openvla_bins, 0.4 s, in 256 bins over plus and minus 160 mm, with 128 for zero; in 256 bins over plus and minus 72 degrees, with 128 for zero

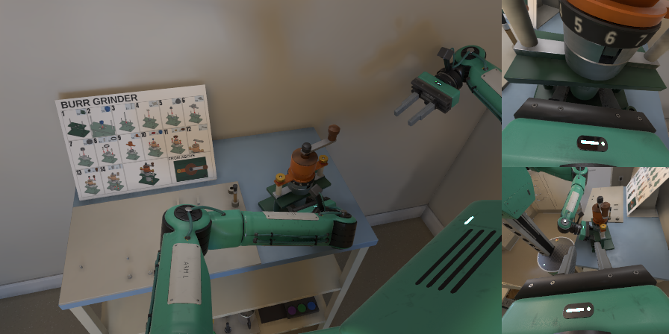R 400 -133 901, -77 64 1, -51 -62 59, 36. L 137 100 1031, -38 -25 89, 91 -28 31, 55. Base. Camera 841, 3 -70 -71

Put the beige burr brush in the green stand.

128 128 128 128 128 128 84 128 128 128 128 128 128 152 128 128 128
